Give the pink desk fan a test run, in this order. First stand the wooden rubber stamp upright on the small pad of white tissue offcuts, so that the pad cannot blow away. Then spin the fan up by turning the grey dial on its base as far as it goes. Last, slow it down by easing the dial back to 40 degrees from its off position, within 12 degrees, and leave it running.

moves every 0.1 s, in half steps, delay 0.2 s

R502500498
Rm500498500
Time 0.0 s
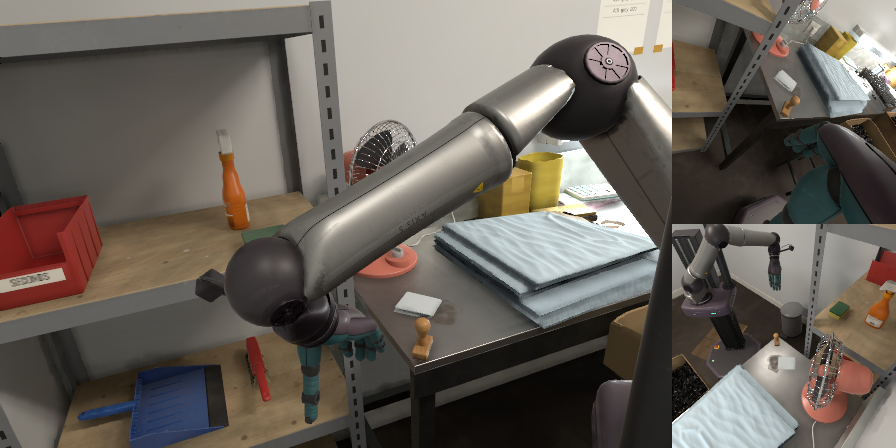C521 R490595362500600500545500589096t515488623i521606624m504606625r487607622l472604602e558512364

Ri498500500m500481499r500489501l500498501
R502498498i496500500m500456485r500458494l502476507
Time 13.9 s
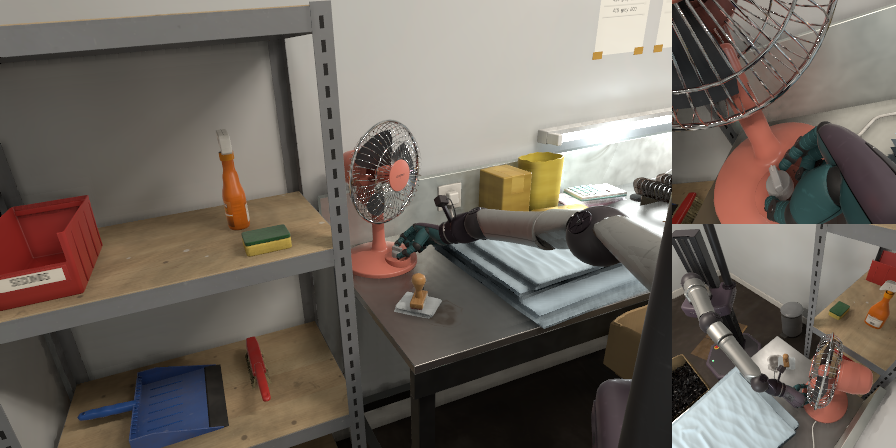C521 R531630521419558494490496599019t515522624i515568626m506544575r490540566l479540559e601578414

Rt500501500i500498499
Rt500506499i500494498m500500499
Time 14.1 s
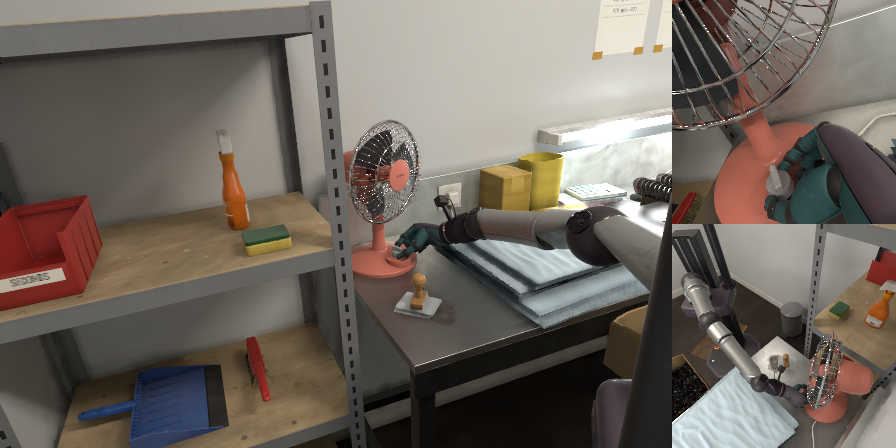C521 R531630521419558494490496599017t515523624i516566626m506544575r490540566l479540559e601578414

Rt501511498i501491497m500500497r500500497l500500497
Rt501512498i502489497
Ri502489497m500500497r500500497
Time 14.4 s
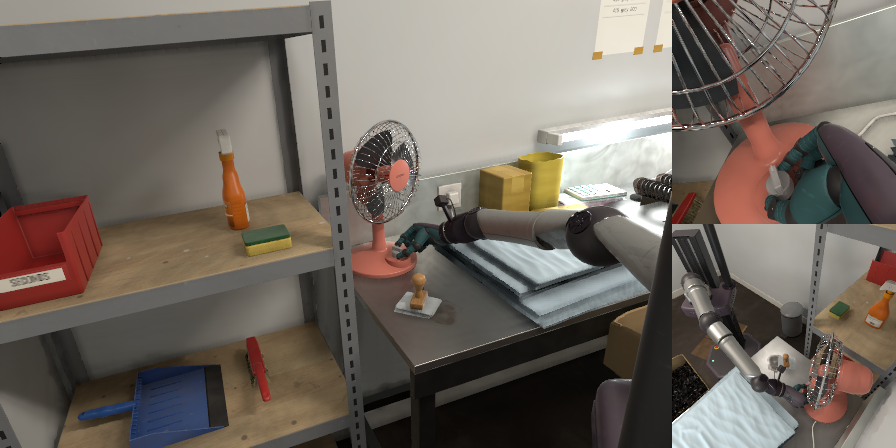C521 R531630521419558494490496599016t515523624i515565625m506544574r490540566l479540559e601578414

R501496496500502500500i501488497m500500497r500500497l501501498
R501496494500506498500m500500497l501501498
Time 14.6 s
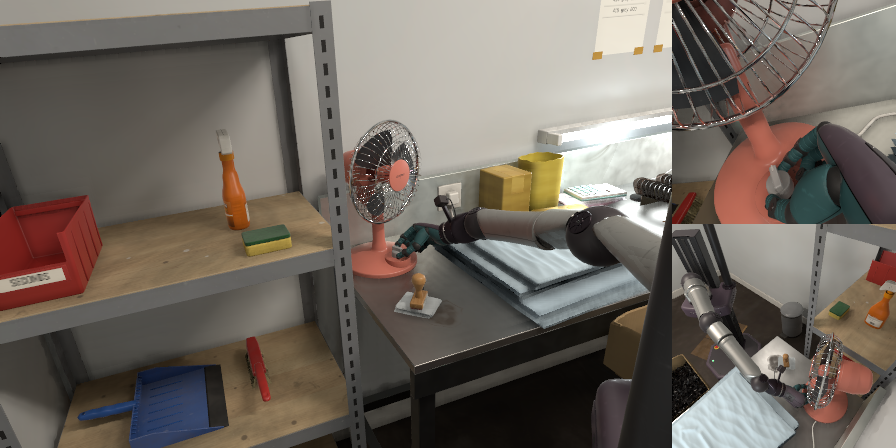C521 R531630521419558494490496599015t515524624i516564625m506544572r490540563l479540557e601578414

R502494491500512498500m500500497r500500497l501501498
R502496489500520500500i502489497m500500497r500501497l500500498
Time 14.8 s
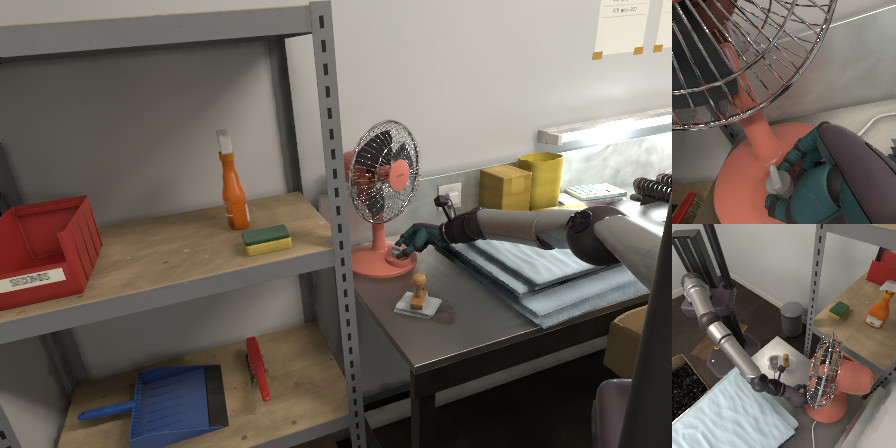C521 R531630521419559494490496599015t515524624i515564625m506544570r490540562l479540556e601578414

R502496489500528500500
R502496489500536500500m500500497r500501497l500500498
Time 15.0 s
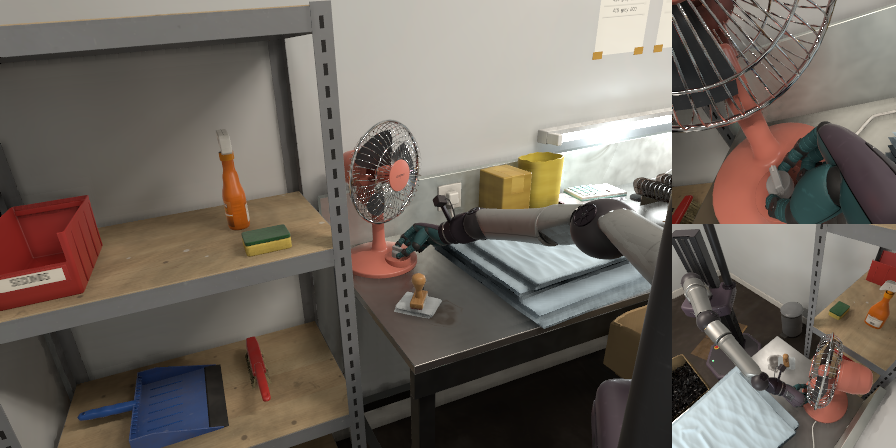C521 R531630520419559497494496600015t515524624i515565626m506544568r490540560l479541554e603575415

R502496487500542500500
R500496488500544500500m500500497r500501498l500501498
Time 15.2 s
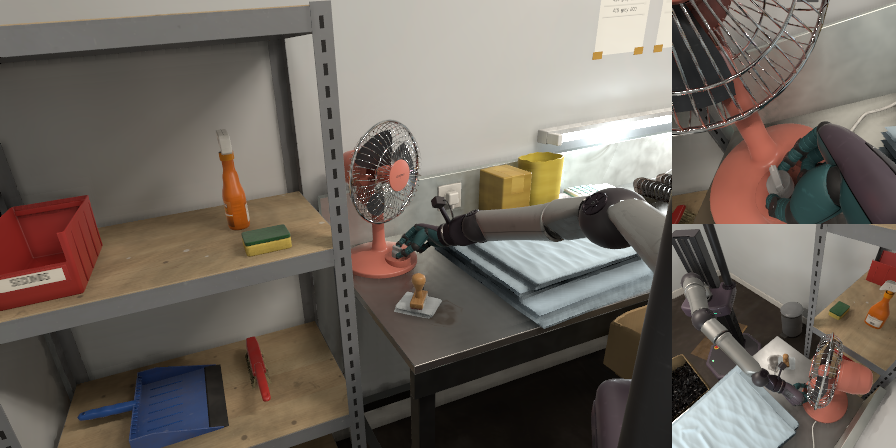C521 R532630520419559504502496600015t515525624i515565626m507544567r490541559l479541553e606571414

R500496488500546500500
R500496488500546500500
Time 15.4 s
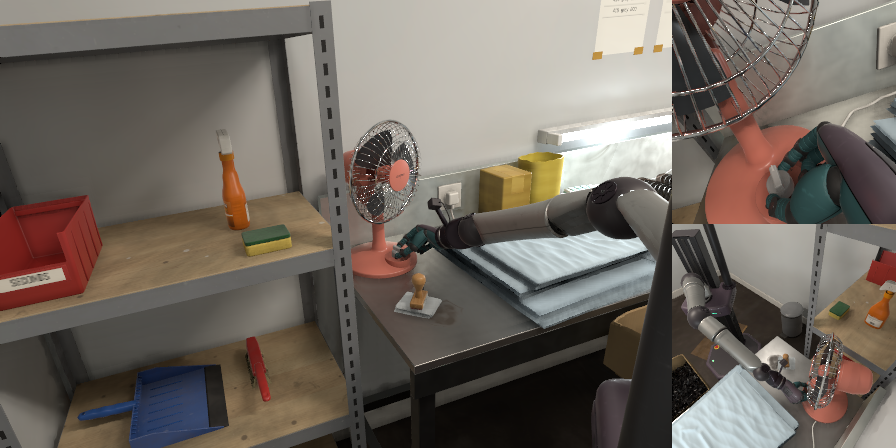C521 R532630520421559516518496598014t515525624i515565626m507544565r490541557l478541552e609565414

R500496488500548500500m500501499r500502499
R498496488500548500500
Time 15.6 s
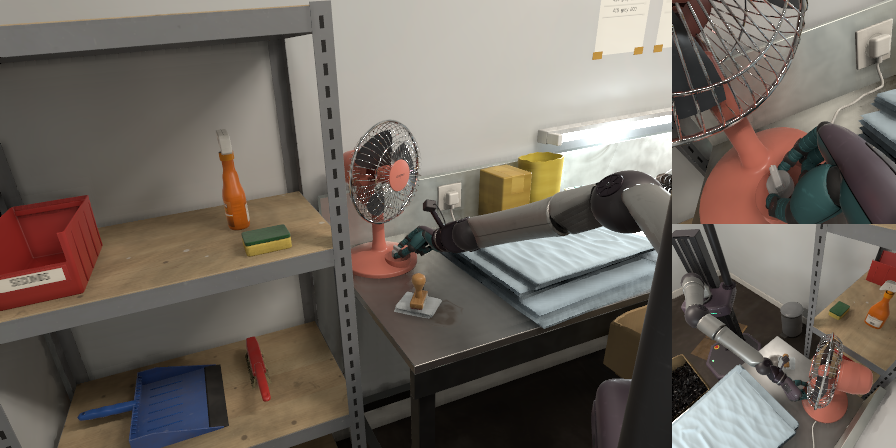C521 R532630520423559524527496596014t515525624i515565626m507544564r490541556l478542551e609564414

R498496488500548500500
R496496489500548500500
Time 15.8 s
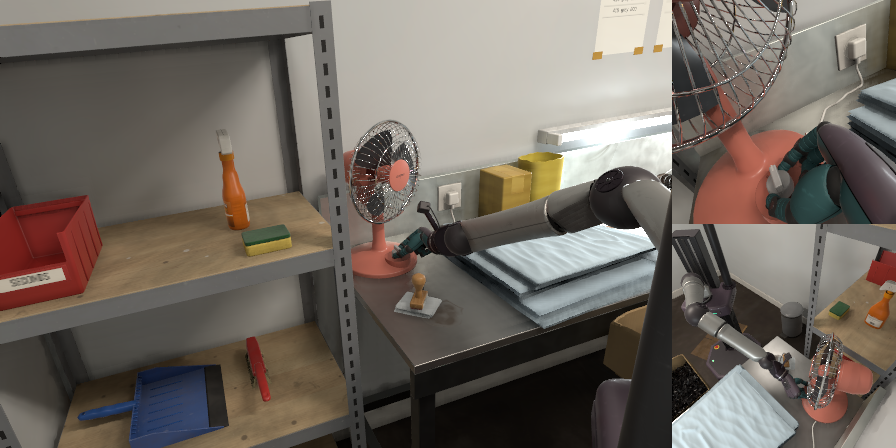C521 R532630520428559537543497590015t515525624i515565626m507545563r490543556l478542551e607561413

R496496489500546500500
R496496489500546500500
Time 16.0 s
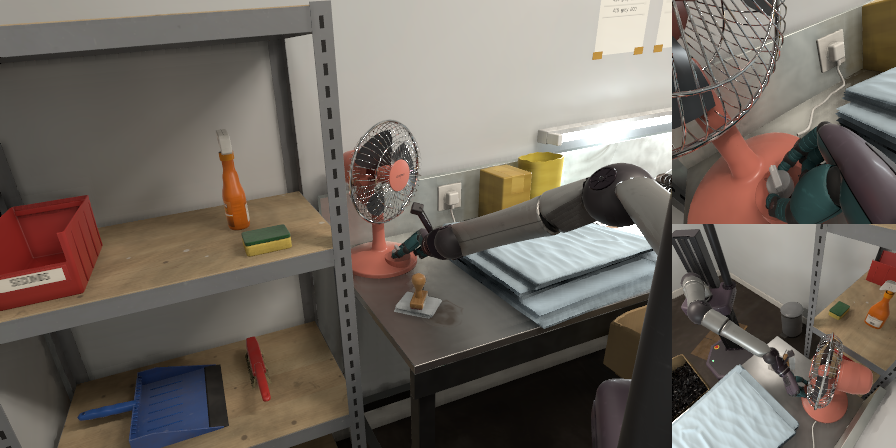C521 R532630520434559546555497583015t515525624i515565626m507545563r490543556l478542551e603560413

R496496489500548500500
R496496491500548500500
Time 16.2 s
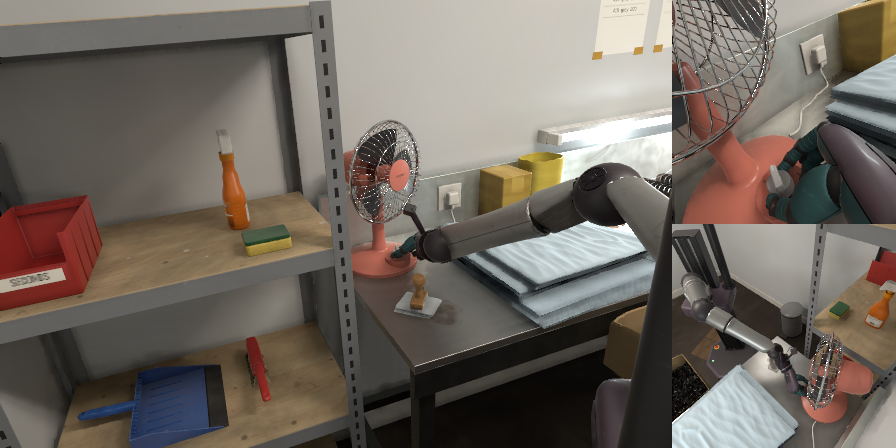C521 R532630519439559553563497577015t515525624i515565626m507545563r490543556l478542551e601560413

R494496491500548500500
R494496491500548500500
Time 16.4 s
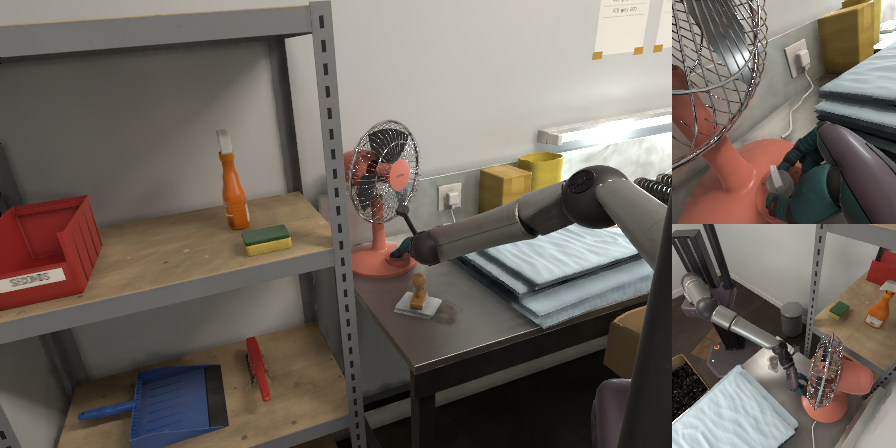C521 R532630519446559561573497568015t515525624i515565626m507545563r490543556l478542551e597560413

R494496491502546500500
R494496491502544500500
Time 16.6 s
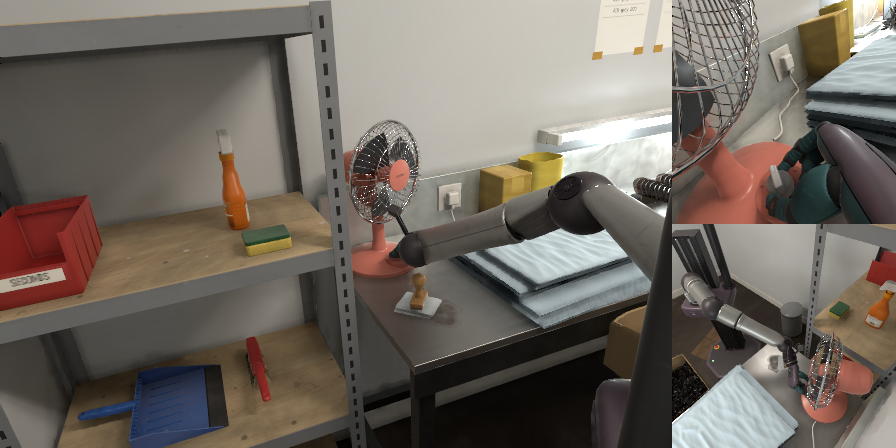C521 R531630519455559567582497557015t515525624i515565626m507545563r490543556l478542551e591562412

R494496491500538500500
R495496493500530500500
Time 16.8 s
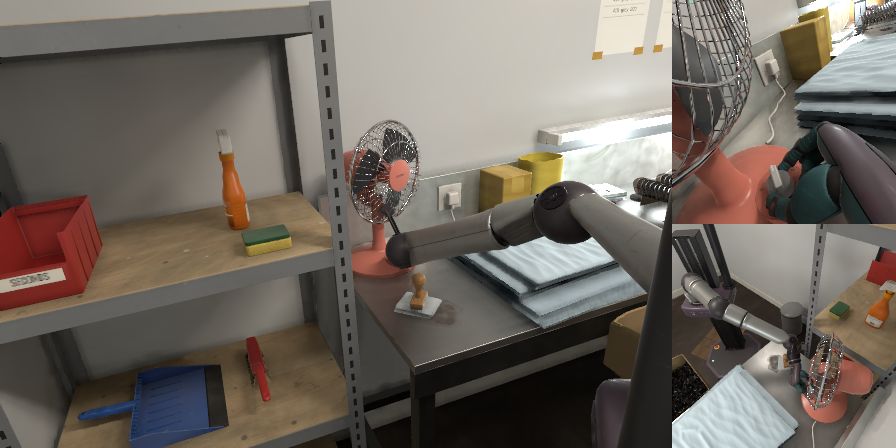C521 R531630519465559573589496546015t515525624i515565626m507545563r490543556l478542551e585565411

R497496493500520500500
hold
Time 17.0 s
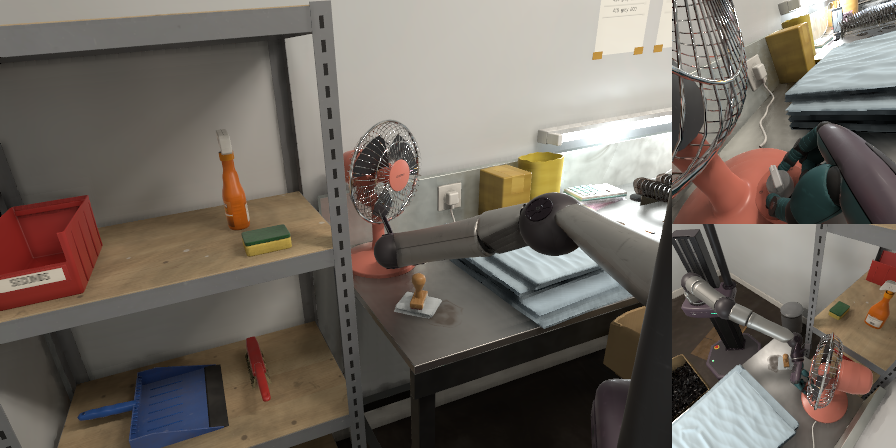C521 R531630519474559576594496535015t515525624i515565626m507545563r490543556l478542551e577571409

hold
hold
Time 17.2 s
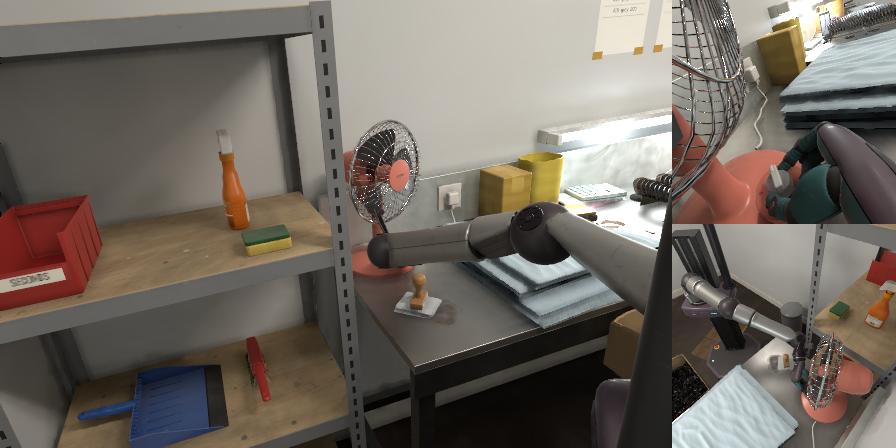C521 R531630519477559577595496531015t515525624i515565626m507545563r490543556l478542551e576572409

hold
hold
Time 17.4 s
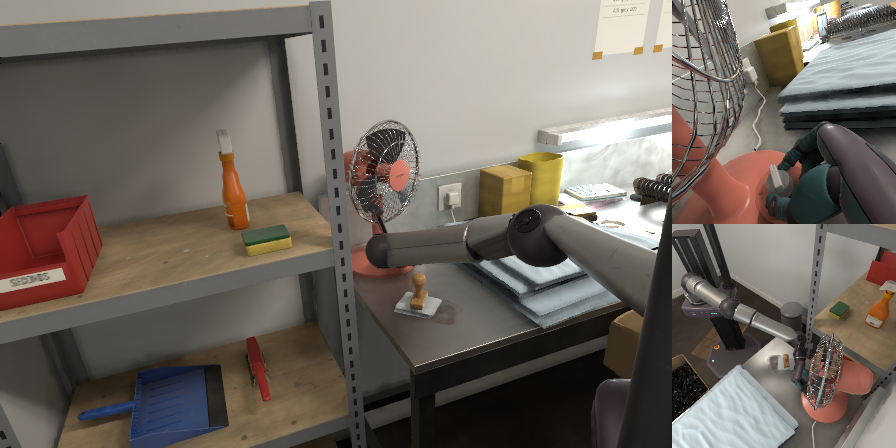C521 R531630519478559577595496530015t515525624i515565626m507545563r490543556l478542551e575573408

hold
hold
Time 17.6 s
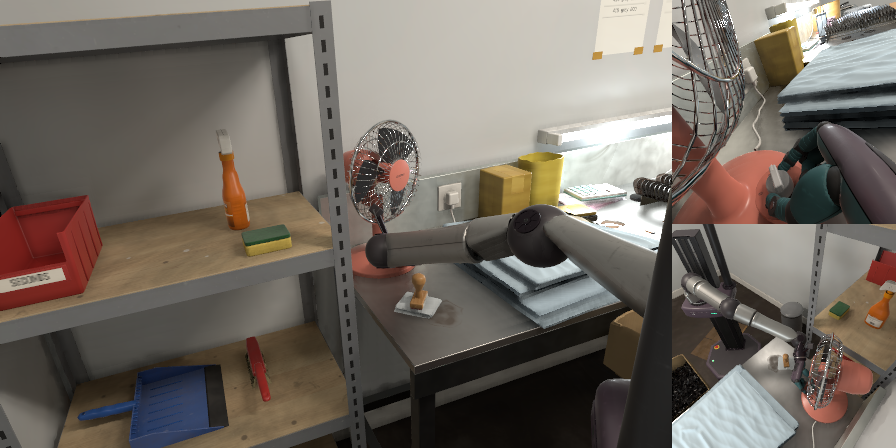C521 R531630519478559578595496530015t515525624i515565626m507545563r490543556l478542551e574573408

hold
Rt501508498i501489497
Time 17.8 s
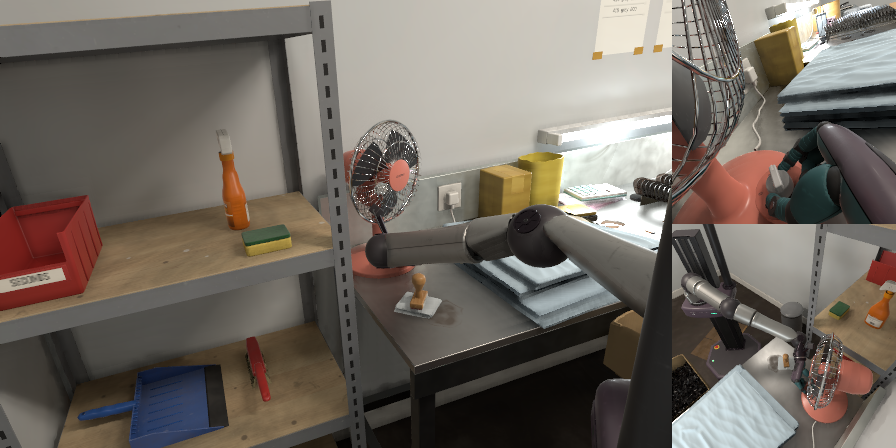C521 R531630519478559578595496530015t515525624i515565626m507545563r490543556l478542551e574573408

Rt500504499i500495499
Rt500499500i500501500
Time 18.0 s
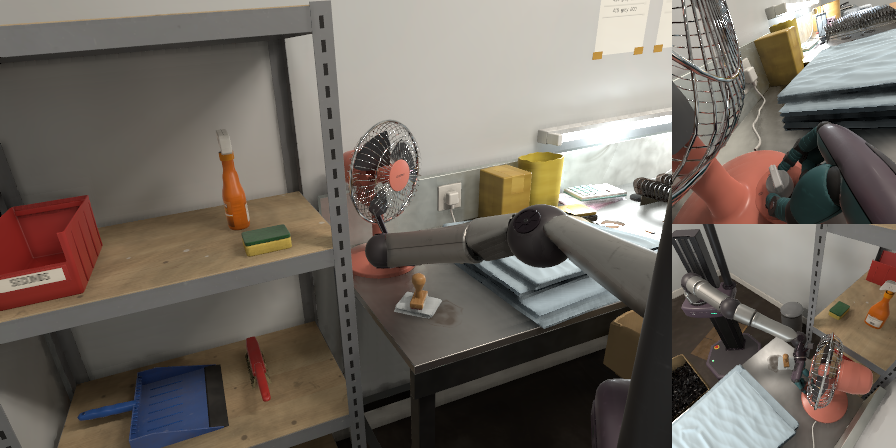C521 R531630519478559578595496530015t515525624i515565626m507545563r490543556l478542551e574573408

Rt500497500i500503500
Rt500495500i501504500
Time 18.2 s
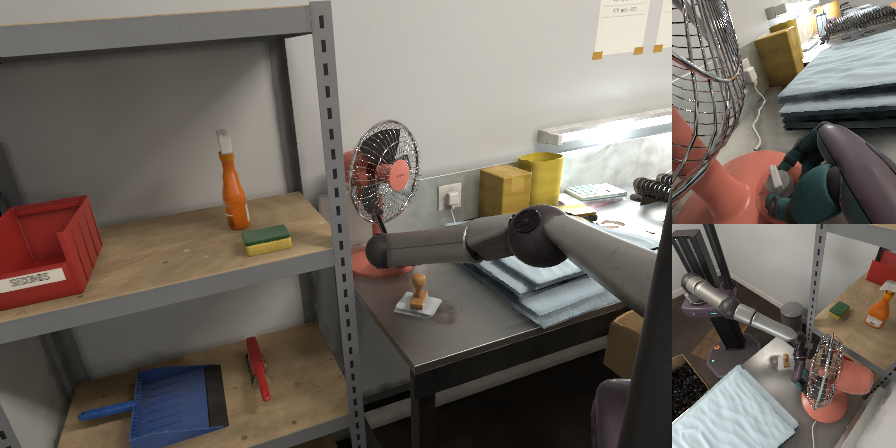C521 R531630519478559578595496530016t515525624i515566626m507545563r490543556l478542551e574573408

Rt500492500i501510499m500499504r500499502l500499501
Rt500495500i500509499m500498507r500498506l501498505
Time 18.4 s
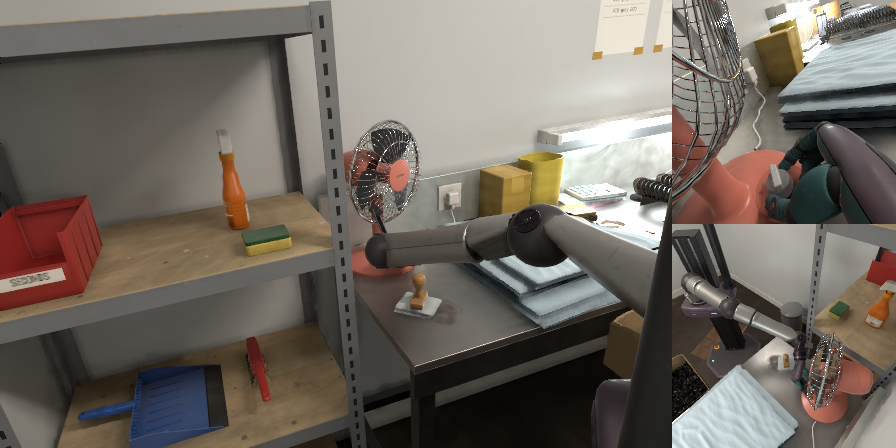C521 R531630519478559578595496530018t515523624i515569626m507545563r490543556l478542551e574573408

Rt500498500i500505500m500498507r500499505l500499504
Ri499500500m500500506r500499503l500499503
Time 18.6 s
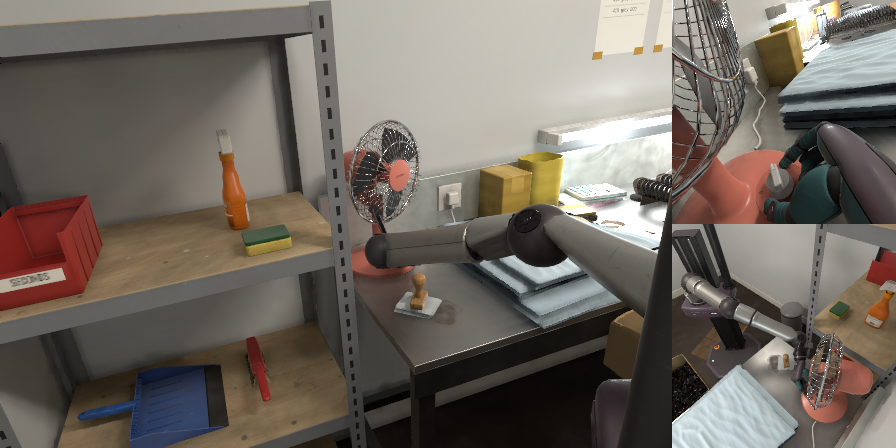C521 R531630518478559578595496530025t515518624i516574625m507544565r490542557l478541552e574573408

R502498498500496500500m500501504r500498504l500500502
R504496497500492500500m500501503
